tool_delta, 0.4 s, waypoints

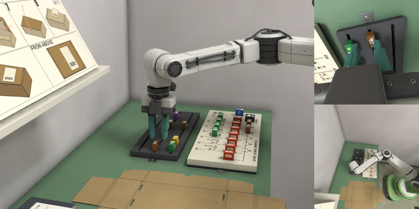R 5 482 1215, 0 100 0, -96 0 29, 29. Base. Camera 530, 0 30 95, 100 0 0

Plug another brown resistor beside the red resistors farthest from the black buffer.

R499511507499499490500 B500500500
